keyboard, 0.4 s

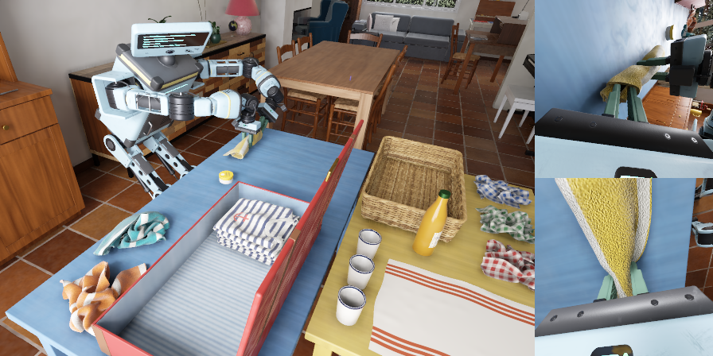R -64 721 1417, -1 100 0, -90 -1 43, 21. L -6 689 1528, -35 62 -71, -63 -71 -31, 14. Base. Camera 740, 2 54 84, 100 -4 0

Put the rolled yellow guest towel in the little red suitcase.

R> x6 L> d16 r24 w31 x1
